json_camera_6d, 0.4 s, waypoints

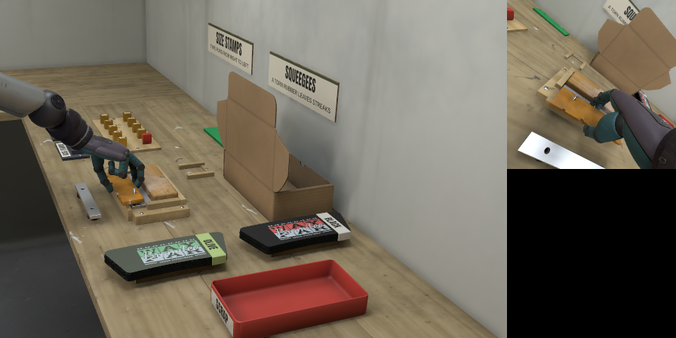R -310 36 1457, 6 91 41, 92 -22 33, 43, tips 14 35 125, 21 92 126, 4 93 125, -10 43 56, -22 42 51. Base. Camera 631, 4 -93 -37
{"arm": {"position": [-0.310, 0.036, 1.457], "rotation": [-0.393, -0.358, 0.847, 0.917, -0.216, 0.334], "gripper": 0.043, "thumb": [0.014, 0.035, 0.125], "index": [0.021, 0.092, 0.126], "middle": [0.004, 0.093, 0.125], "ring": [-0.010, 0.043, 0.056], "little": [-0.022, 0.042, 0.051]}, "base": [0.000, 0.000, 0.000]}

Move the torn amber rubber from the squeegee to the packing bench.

{"arm": {"position": [-0.310, 0.033, 1.456], "rotation": [-0.388, -0.359, 0.849, 0.919, -0.214, 0.330], "gripper": 0.028, "thumb": [0.017, 0.051, 0.119], "index": [0.021, 0.079, 0.126], "middle": [0.004, 0.087, 0.125], "ring": [-0.010, 0.043, 0.055], "little": [-0.021, 0.041, 0.052]}, "base": [-0.001, 0.000, 0.000]}
